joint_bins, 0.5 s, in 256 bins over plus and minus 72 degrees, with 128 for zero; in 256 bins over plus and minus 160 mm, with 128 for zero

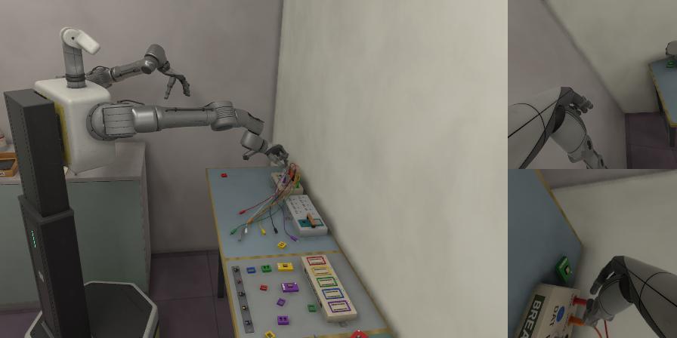R joints 84 31 -108 44 -139 42 -145, 888 -308 73, 30 -73 -62, 93 37 2, 3, tips 18 37 121, 19 64 123, 7 49 67, -11 47 60. L joints 63 60 -39 124 59 -97 66, 637 224 334, 0 0 -100, -100 0 0, 104, tips 9 10 133, 25 -112 135, 7 -113 135, -11 -113 131. Torso joints 748. Base. Camera -525 -1474 901, 65 63 -42, 72 -70 5

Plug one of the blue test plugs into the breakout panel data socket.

140 138 139 151 152 138 130 22 127 126 129 127 131 129 127 128 137 128 126 135 128 128 128 128 128 128 128 255 128 128 128 128 128 128 128 128 128 128 128 128 128 128 128 128
